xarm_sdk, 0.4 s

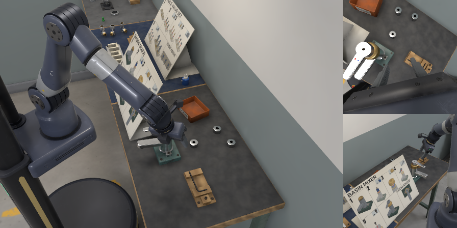R 271 -445 1044, 38 -5 -92, 34 -92 19, 59. Base. Camera -256 -941 1870, 51 51 -69, 70 -72 -1
arm.set_servo_cartesian([270.6, -445.2, 1043.7, 168.3, -19.8, 24.0])
arm.set_gripper_position(459)
base.move(0.0, 0.0, 0.0)

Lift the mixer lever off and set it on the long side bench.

arm.set_servo_cartesian([279.9, -374.3, 1086.0, 171.8, -29.9, -3.9])
base.move(0.2, 0.0, 0.0)
